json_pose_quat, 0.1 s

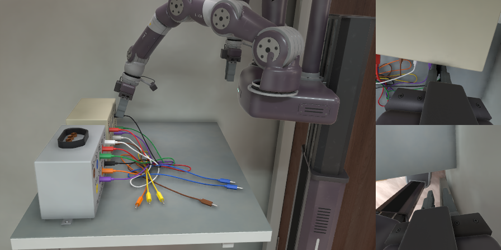R 194 -313 233, 4 2 -100, 29 -96 -1, 25. L 572 -51 125, 29 8 -95, 27 -96 0, 12. Base. Camera 131 1083 524, 15 -93 -34, -98 -18 4
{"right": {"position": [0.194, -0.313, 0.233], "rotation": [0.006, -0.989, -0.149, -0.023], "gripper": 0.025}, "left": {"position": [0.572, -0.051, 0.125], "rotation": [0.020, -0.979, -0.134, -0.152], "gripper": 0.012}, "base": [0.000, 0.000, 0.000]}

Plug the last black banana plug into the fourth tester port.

{"right": {"position": [0.196, -0.312, 0.233], "rotation": [0.006, -0.989, -0.149, -0.021]}, "left": {"position": [0.588, -0.047, 0.128], "rotation": [0.020, -0.975, -0.138, -0.170], "gripper": 0.000}}
